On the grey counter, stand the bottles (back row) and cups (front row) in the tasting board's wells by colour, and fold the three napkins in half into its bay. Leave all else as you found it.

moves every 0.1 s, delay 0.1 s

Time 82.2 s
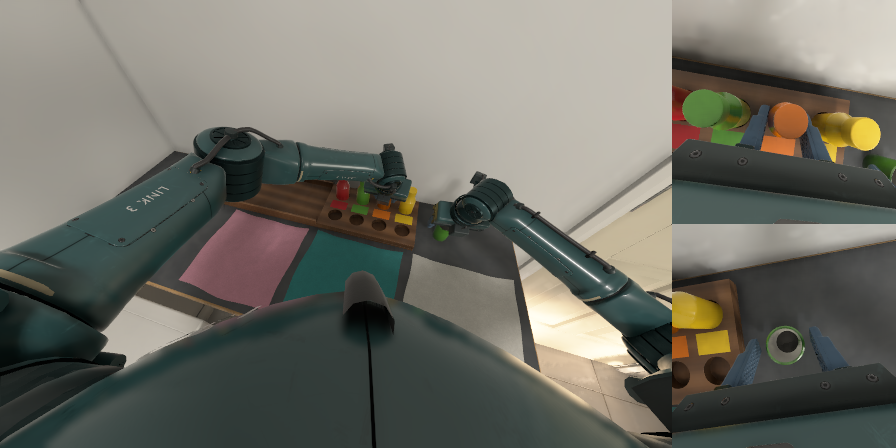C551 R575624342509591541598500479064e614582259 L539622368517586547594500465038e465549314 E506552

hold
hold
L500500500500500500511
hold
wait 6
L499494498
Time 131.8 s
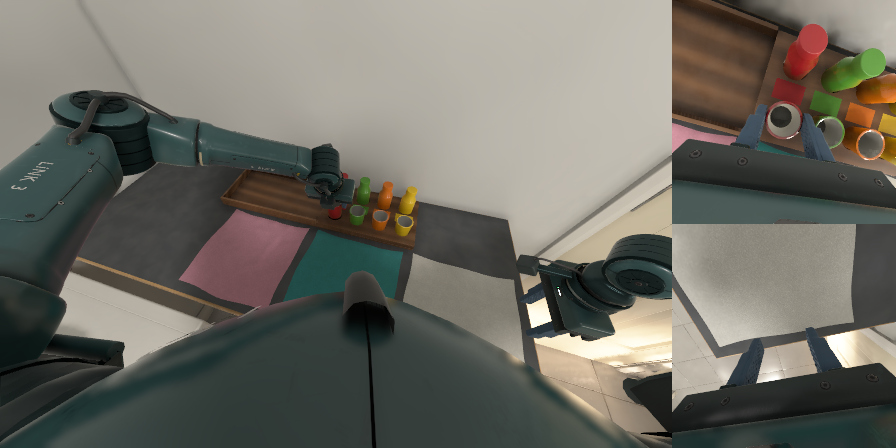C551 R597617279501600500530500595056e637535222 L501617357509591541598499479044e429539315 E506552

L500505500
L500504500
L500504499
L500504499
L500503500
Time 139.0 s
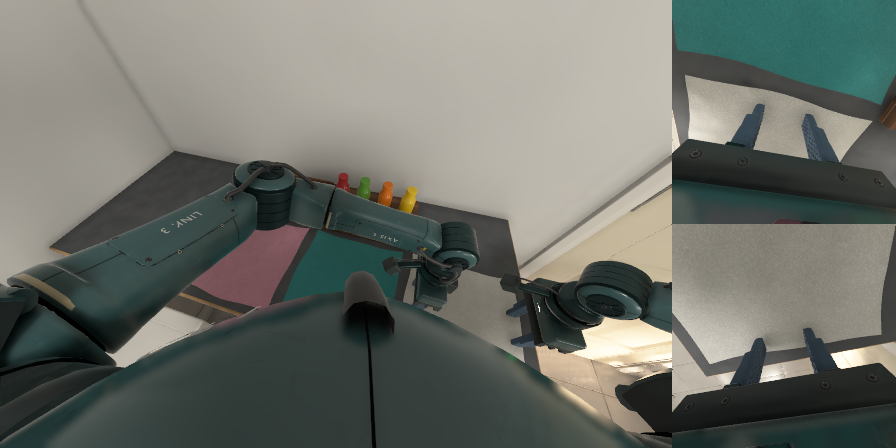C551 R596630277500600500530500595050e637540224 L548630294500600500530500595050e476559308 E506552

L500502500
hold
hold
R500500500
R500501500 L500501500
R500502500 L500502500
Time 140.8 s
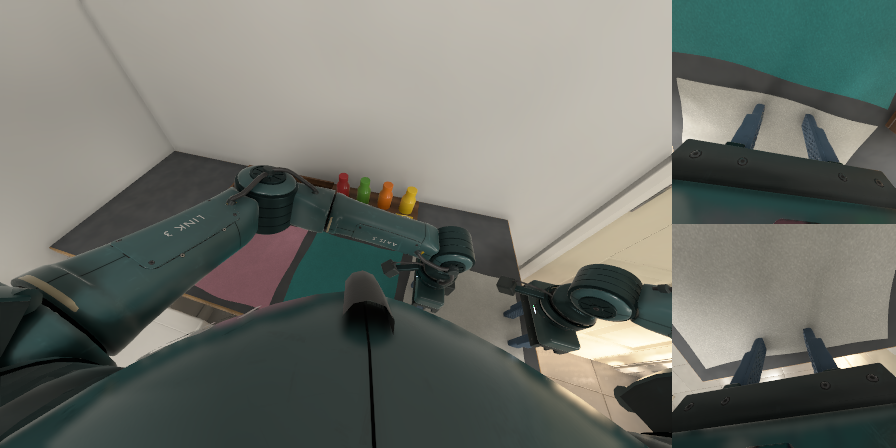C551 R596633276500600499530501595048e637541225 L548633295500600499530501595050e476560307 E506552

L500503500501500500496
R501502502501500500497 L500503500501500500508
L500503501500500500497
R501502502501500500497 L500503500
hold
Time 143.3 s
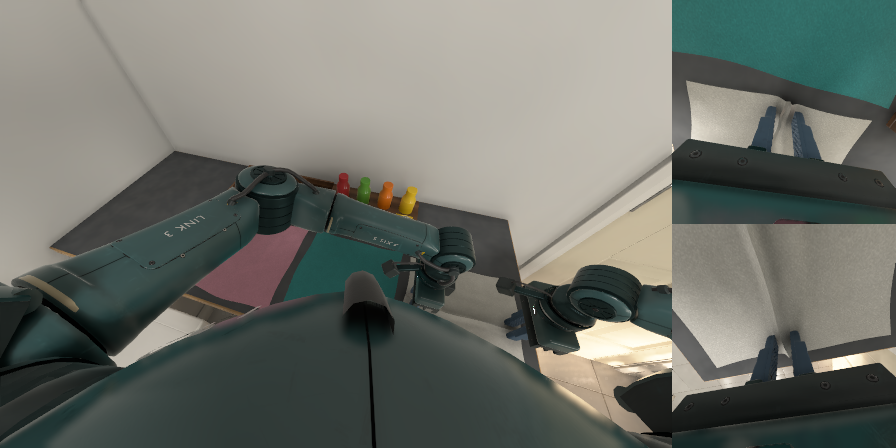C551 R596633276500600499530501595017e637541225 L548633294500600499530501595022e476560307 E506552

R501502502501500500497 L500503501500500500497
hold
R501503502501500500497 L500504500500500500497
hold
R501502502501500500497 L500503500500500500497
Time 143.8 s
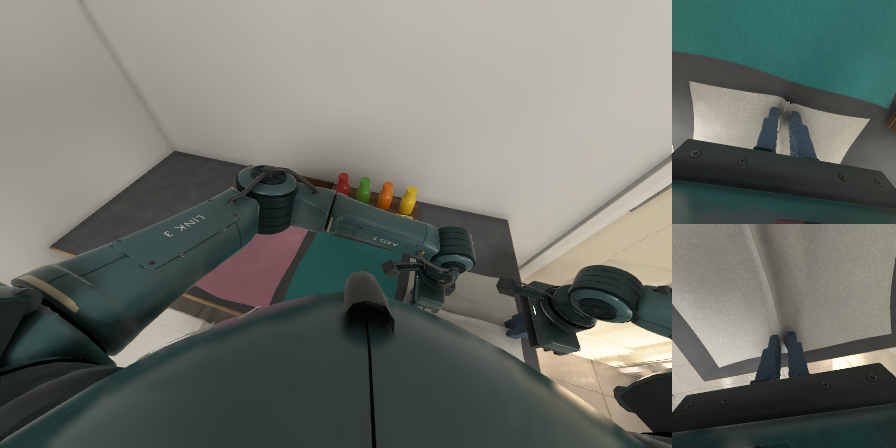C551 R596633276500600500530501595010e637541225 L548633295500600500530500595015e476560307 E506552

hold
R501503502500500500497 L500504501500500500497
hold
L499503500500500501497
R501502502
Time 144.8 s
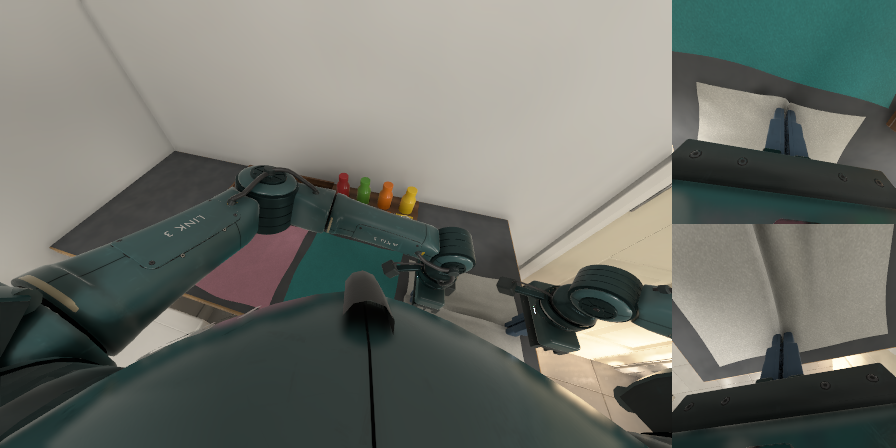C551 R596633277500600500530501595002e637541225 L548633294500600500530500595002e476560307 E506552

L500503501500500500508
R501503501
hold
L500504501
hold
hold
L500503501
hold
hold
R501502501
hold
R501503501 L500504501
hold
L500503501
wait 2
R501500501500500499504 L500501501500500500504
R501497501 L500497501
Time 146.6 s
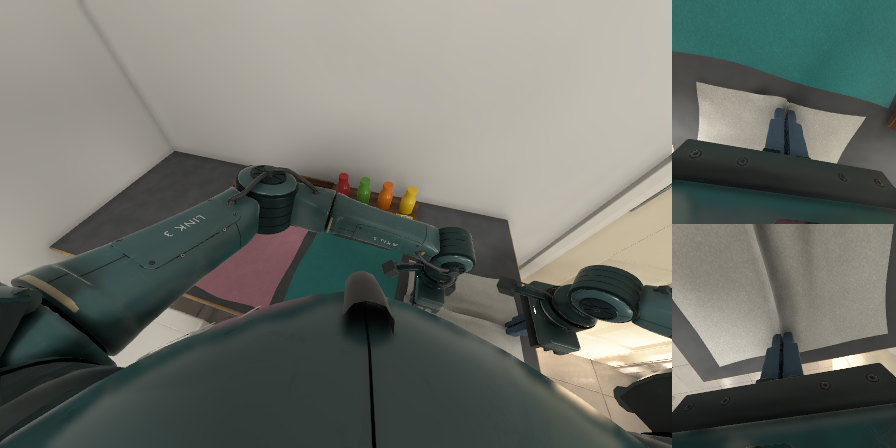C551 R596633276500600500530500595002e637541225 L548633294500600500530500595002e476560307 E506552

R500492501 L500493501
R500487500 L499488500
R500484500 L499484499
R500482500 L500481500500499501500
R500481500 L500481500
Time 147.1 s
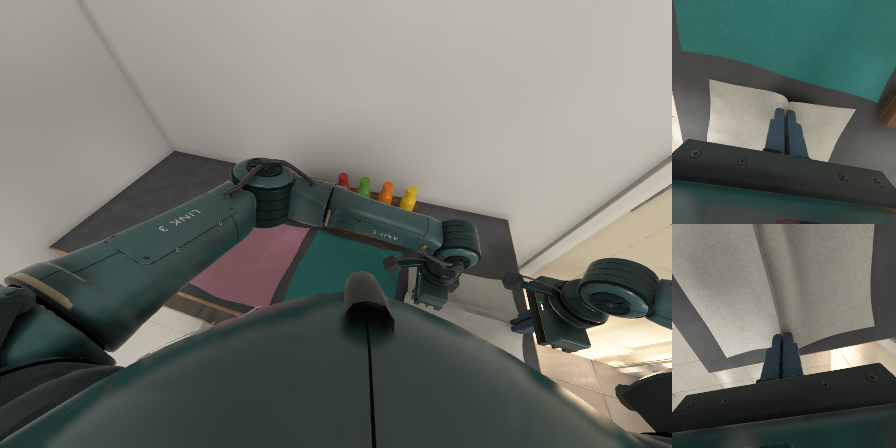C551 R596627277500600500530500595002e637539224 L548627294500600500530500595002e475558308 E506552

R500480500 L501480500
R499480500500499500500 L500480500
R500480499 L500480499
R500481499 L500481500
R500481500 L500481500
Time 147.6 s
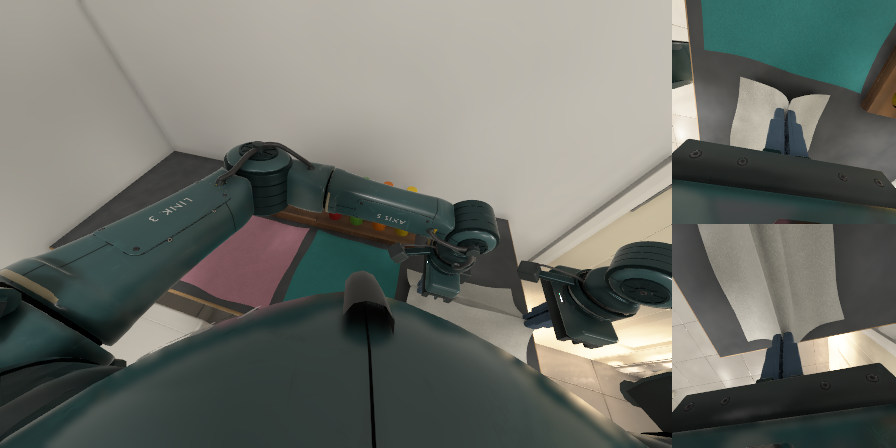C551 R596616276500600500529500596002e636533221 L548616294500600500530500596002e475552309 E506552

R500480500 L500480500
R500480500 L500481500
R500481500 L500481500
R500481500 L500481499
R499481499 L501480500
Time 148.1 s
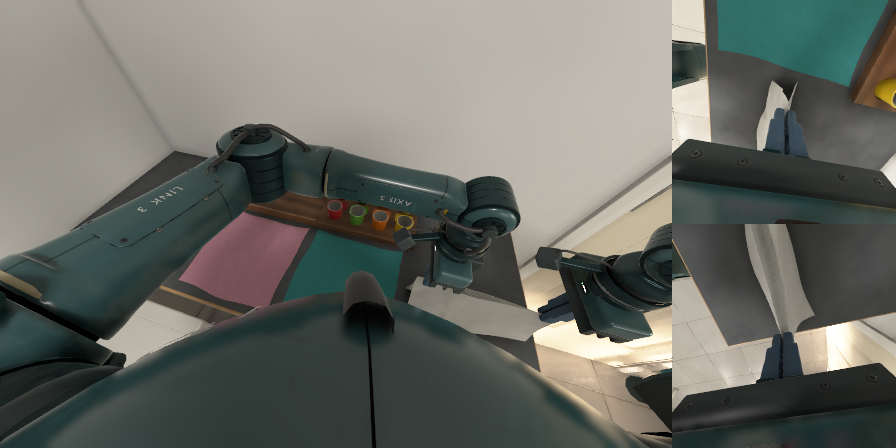C551 R596606277500600500529500596002e636528218 L548606294500600500529500596002e475547310 E506552

R499481499 L500481500
R500483500 L500483499
R500486500 L500486500
R500490500 L501489500
R500493500 L501493500
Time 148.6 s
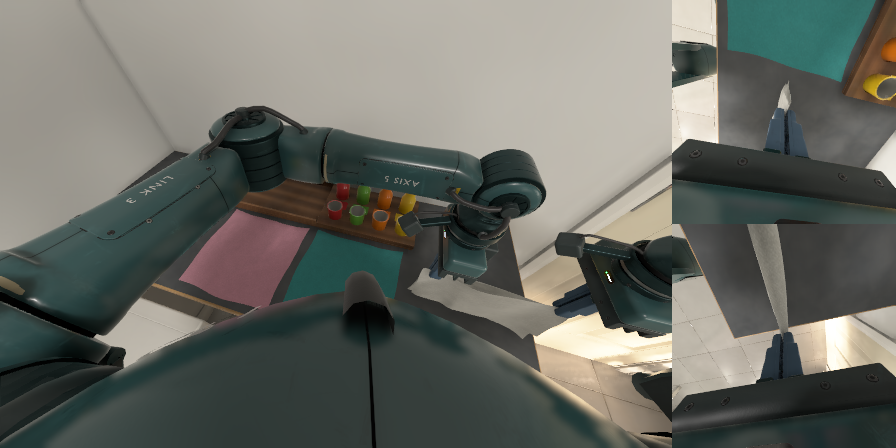C551 R596597277500600500529500596002e635525215 L548597294499600500530500596002e475542311 E506552

R500496500 L500496500
hold
hold
hold
hold
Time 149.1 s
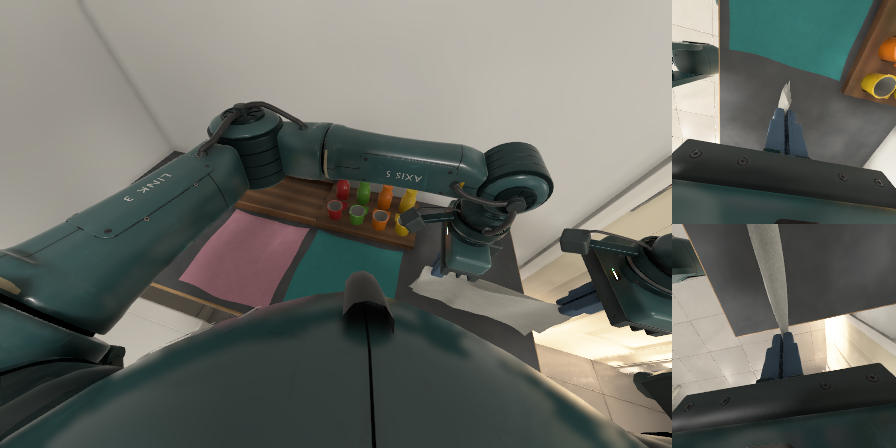C551 R596596277500600500529500596002e635525214 L548596294499600500530500596002e475541311 E506552

hold
hold
hold
hold
hold
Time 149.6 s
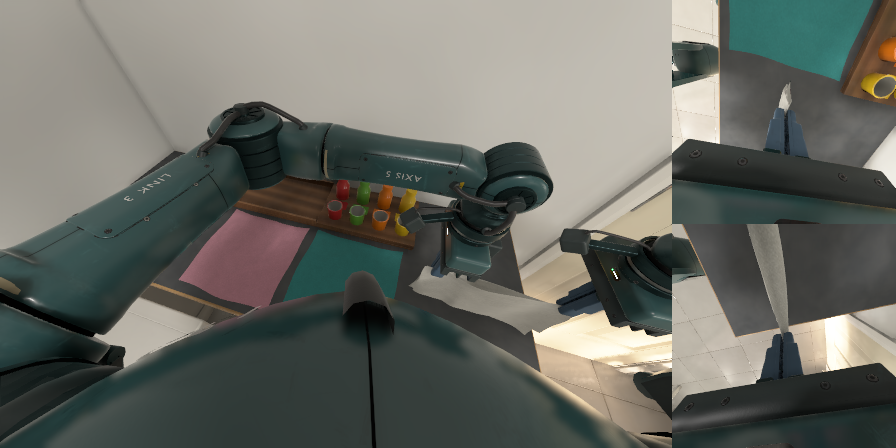C551 R596596277500600500529500596002e635525214 L548596294499600500530500596002e475541311 E506552

hold
B500500505
B500500519
B500500537
B500500552
B500500558
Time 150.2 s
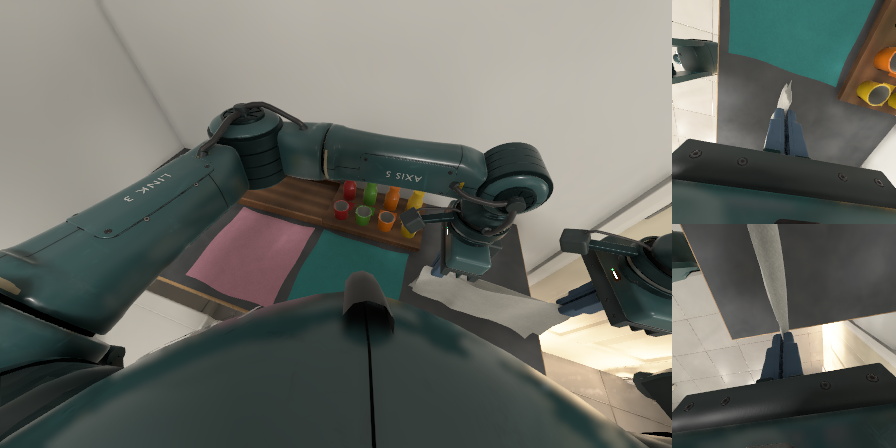C551 R596596277500600500529500596002e635525215 L548596294499600500530500596002e475541311 E506552

B500500555
B500500544
B500500526
R500500500501500500500
hold
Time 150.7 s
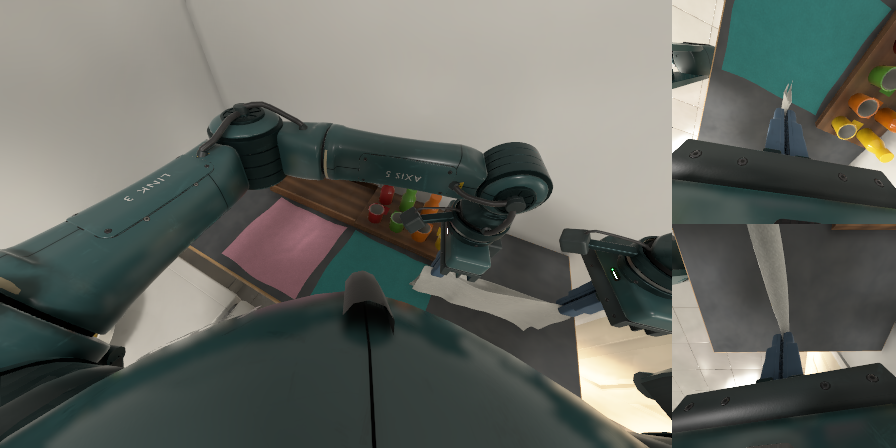C552 R596596277500600500529500596002e635525214 L548596294500600500530500596002e476541311 E506552

hold
hold
hold
hold
hold
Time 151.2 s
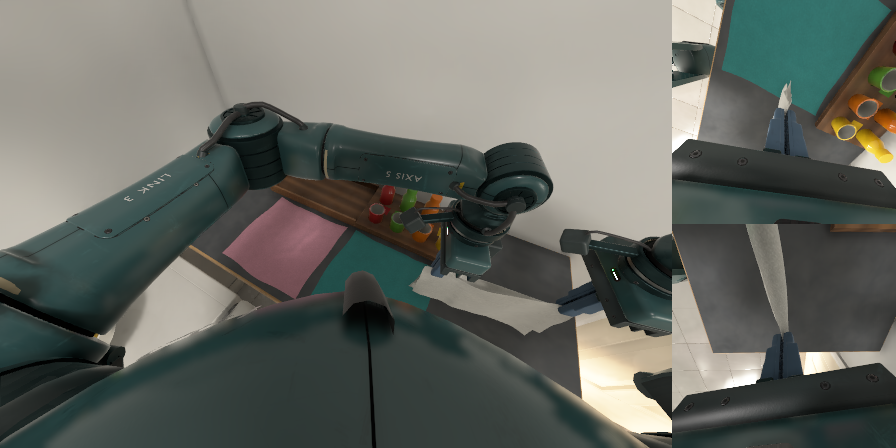C552 R596596277500600501529499596002e635524214 L548596294499600500530500596002e475541311 E506552

hold
hold
hold
hold
hold
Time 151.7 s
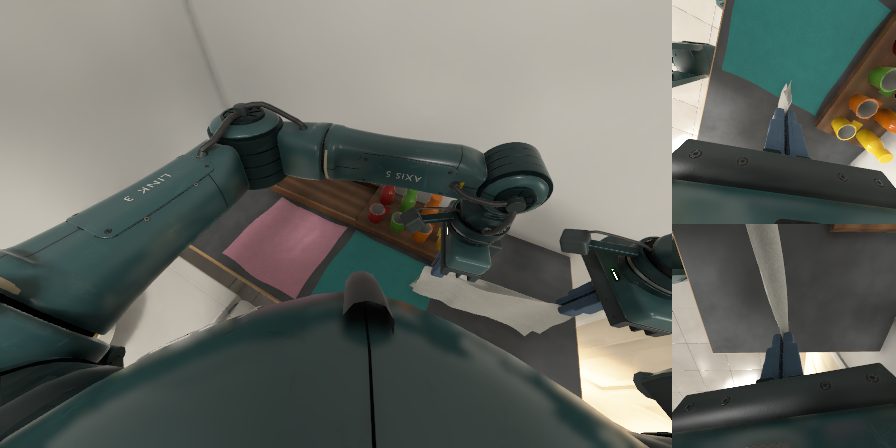C551 R596596277500600501529499596002e635525214 L548596294499600500530500596002e475541311 E506552

hold
hold
R496500502 L496500502
R491499505501501500500 L491499505
R486499508 L486499510501501499500
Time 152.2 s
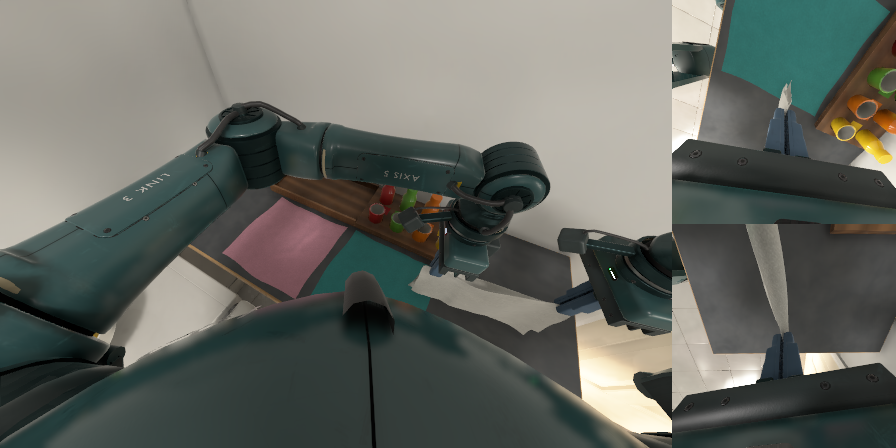C551 R595596277500600501530499596002e635525215 L547596295499600500529500596002e475541311 E506552

R481499511501501500500 L482499512
R476499514501502500500 L477498516501502500500
R471498516502502500500 L473498518501502500500
R469498517502502499500 L471498519502502499500
R469498517502502499500 L470498519502502499500
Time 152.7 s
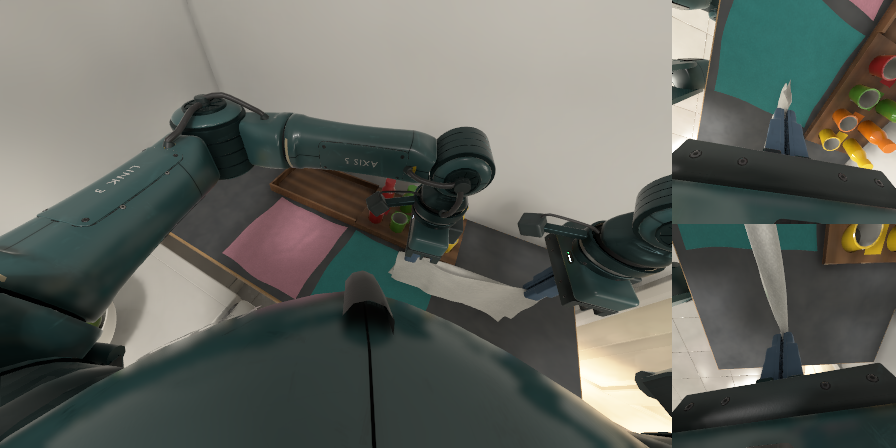C551 R583595284501600503532497595002e637540228 L536595302501600502532498595002e463540315 E506552

R469498517502502500500 L470498520502502500500
R470498517502502500500 L471498520502502500500
R469498517502502500500e482519545 L471498519
R469498517502502500500e482507543 L470497519501502500500
R469497517502502499500e482499543 L470497519502502500500
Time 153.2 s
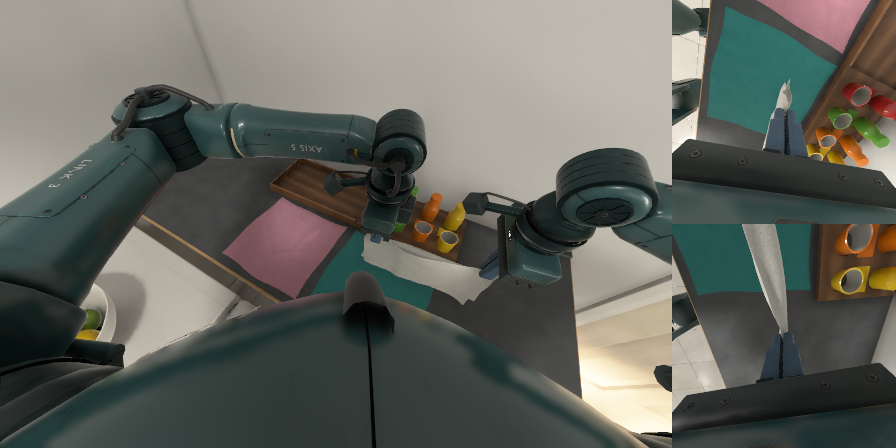C551 R566594293502600506535493593002e630558252 L520594312502600505535495593002e446539317 E506552

R469498517502502500500e481493540 L471498519502502499500
R468498517502502500500e480490539 L471498519502502499500
R468498517e480487536 L470498520
R469497517501502500500e479485534 L470498520502502500500
R469497517502502500500e477482532 L471498519502502500500
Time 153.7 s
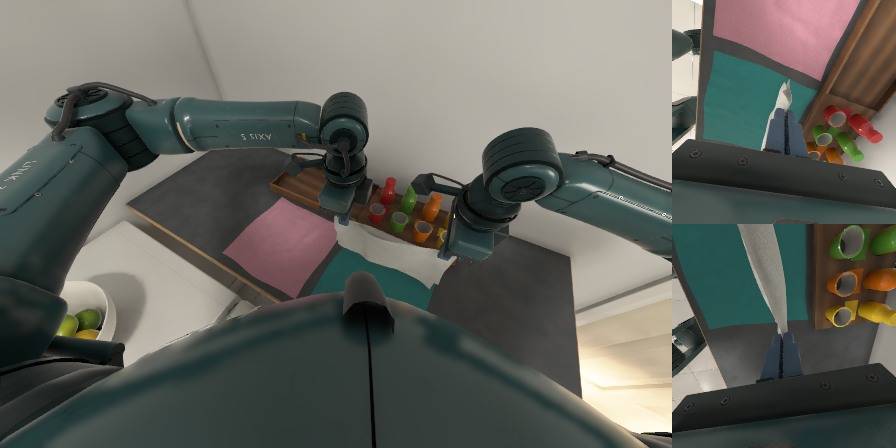C551 R550593302504600509538490592002e620555273 L505593323504600508538491592002e429538316 E506552

R469497517502502500500e476481530 L471498519502502499500
R469498517502502500500e473484528 L471498519502502499500
R469498517502502500500e470490526 L470498519
R469497517e469497523 L470498519502501500500
R469497516502501500500e469496521 L471498519502502499500
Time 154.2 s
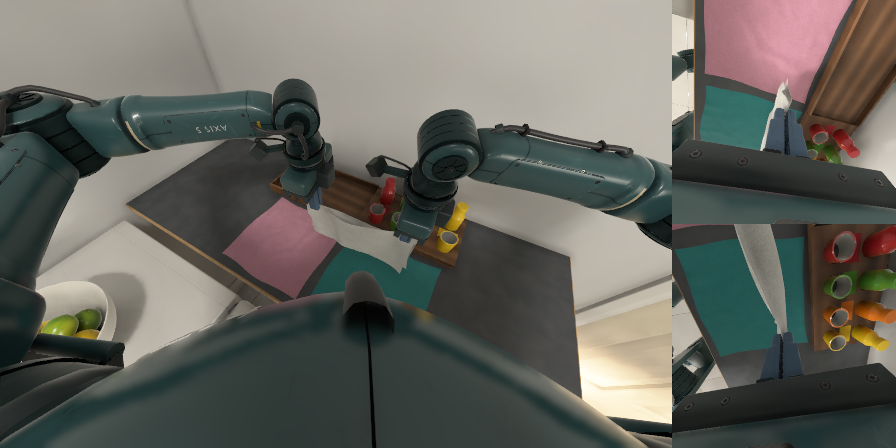C551 R534592311506599512542487590002e606547289 L489592333505599511541488590002e415538311 E506552

R469498516502502500500e469486520 L471498519502502499500
R469498516502502499500e470487518 L470498519501502499500
R469497517501502499500e468493516 L471497519502502500500
R469497517501502500500e467495514 L471497520502502500500
R470498517502502500500e468496512 L471498520502502499500
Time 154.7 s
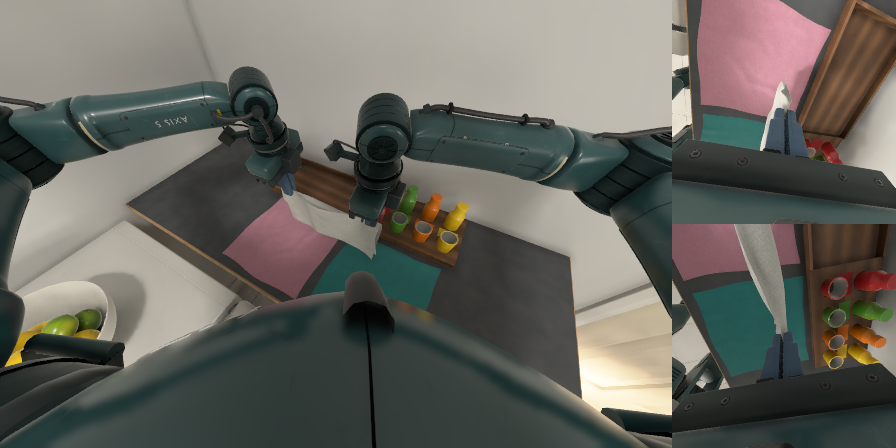C551 R518590320508599514544484588002e590543299 L474590343507599514545484588002e403537305 E506552

R470498517502502500500 L471498519502502499500
R470498517502502499500 L471498519502502499500
R472497519503501499500 L474497522503501499500
R475498522504501499500 L476498525504501498500
R480498526505502498500 L481498529505502498500
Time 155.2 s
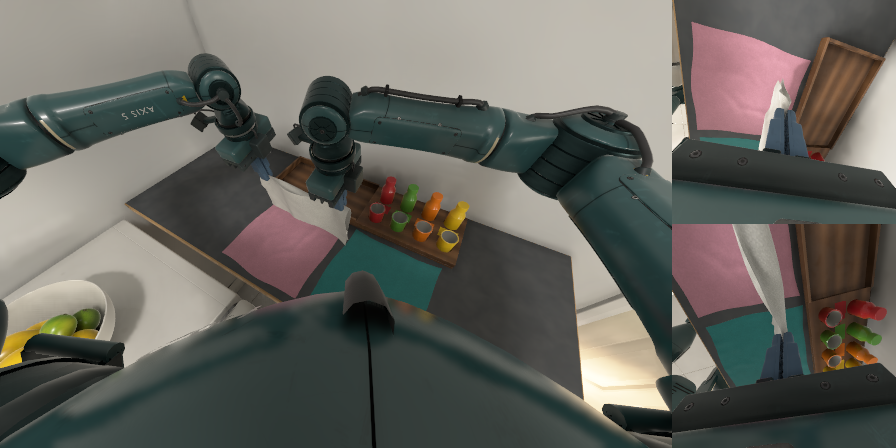C551 R503588329510598518547480586002e573540304 L459588354510598518547480586002e395537299 E506552

R485498530506502497500 L486498532506502497500
R494498533507501496500 L496498534507501496500
R504498534508500495500 L505498535509500495500
R512499535509500495500 L512498535509500495500
R515499534510500495500 L515498534509500495500e513500510
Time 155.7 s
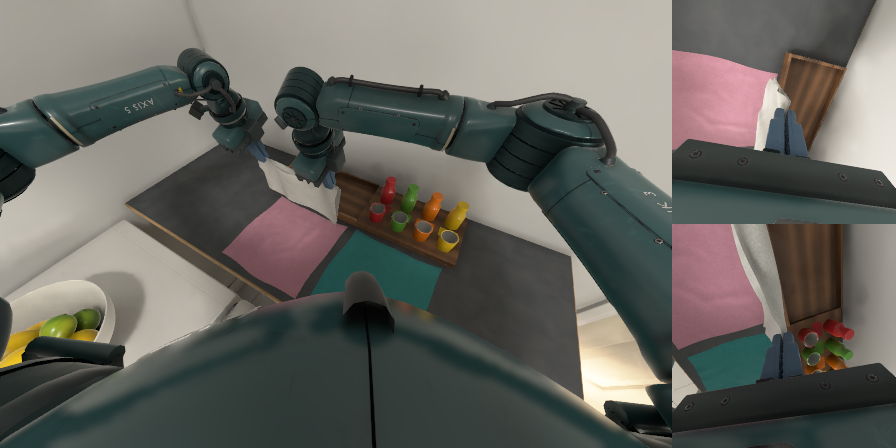C551 R499588346517594529547467582002e561537305 L456588371517594529547466582002e396539299 E506552

R516499533510500495500 L517499533510500495500
R517499533509500495500 L517499533510500495500
R518500533509500495500 L517501533509500495500
R518501533509500495500 L517501534509500495500
R517503533508500496500 L518502532508500495500
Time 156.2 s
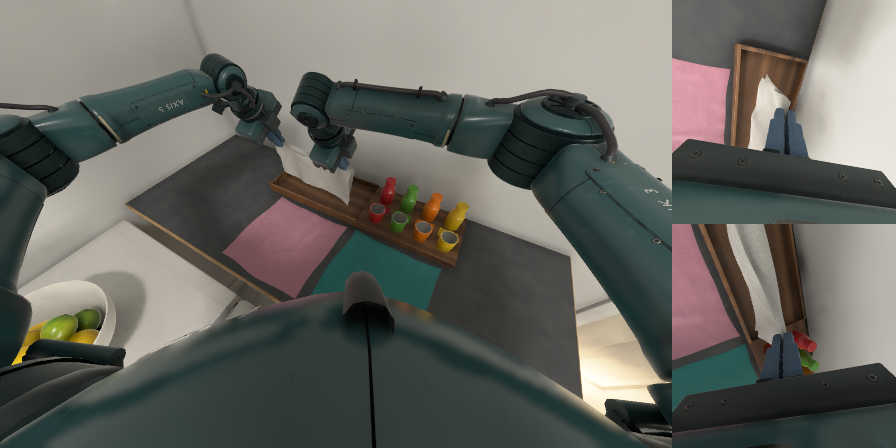C551 R508588364525586544543449575002e561536305 L465588389525587543543450575002e404541305 E506552

R517504532507501496500 L518503532508500496500
R517505531507500496500 L518504531508500496500
R517506530507500496500 L517506530507500496500
R515506527506500497500 L515506527506500496500
R513505522505500497500 L513504522505500497500
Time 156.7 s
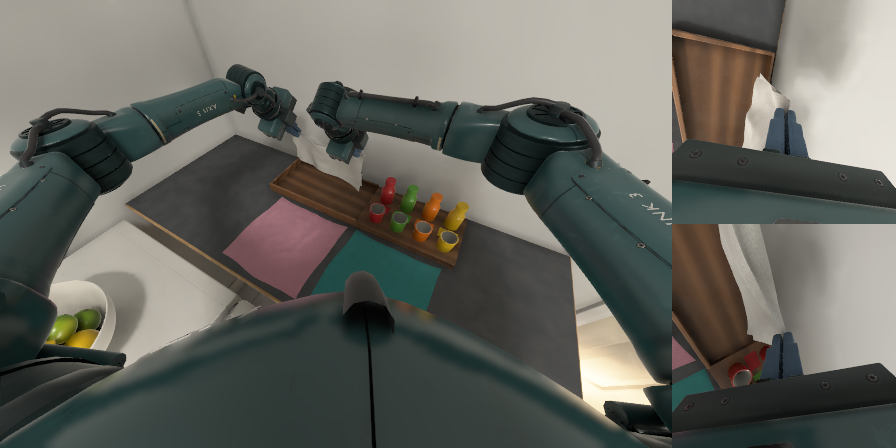C551 R517590380531578554539438568002e560538305 L474591405531578554539438568002e416545311 E506552

R509503516504500498500 L509503516504500498500
R506502511503500499500 L506502511503499499500
R504501506502500499500 L504501506
hold
L500500500
